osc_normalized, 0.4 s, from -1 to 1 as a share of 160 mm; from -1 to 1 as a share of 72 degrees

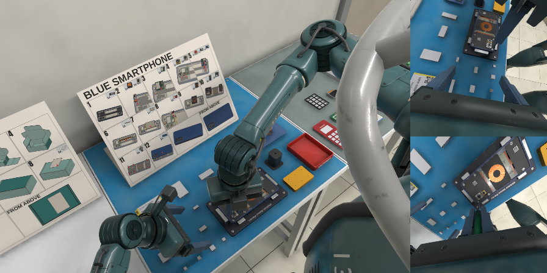R 344 -82 889, 0 0 -100, -63 -78 0, 12. L 401 8 866, -16 -62 -76, -97 25 0, 100. Base. Camera 151 191 1525, 46 -48 -75, -77 -64 -7

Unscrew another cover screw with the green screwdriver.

[0.007, 0.000, 0.000, 0.004, 0.002, -0.698, 1.00, 0.000, 0.000, 0.000, 0.000, 0.000, 0.000, -0.82, 0.000, 0.000, 0.000]
